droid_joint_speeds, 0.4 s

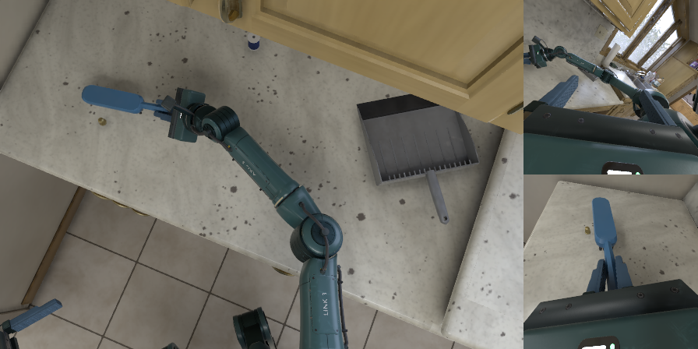R joints 73 27 -71 49 -82 40 -56, 741 -161 96, 61 53 -59, 77 -56 31, 18. L joints 46 37 -4 132 -72 67 17, 335 84 401, 13 -99 -7, -91 -15 38, 110. Torso joints 333. Camera 323 -230 1149, 17 -8 -98, -39 -92 1

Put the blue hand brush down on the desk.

[0.15, 0.28, -0.56, 0.96, -1.52, -0.27, 2.37, 1.00, 0.00, 0.00, 0.00, 0.00, 0.00, 0.00, 0.00, 0.00, 0.000]
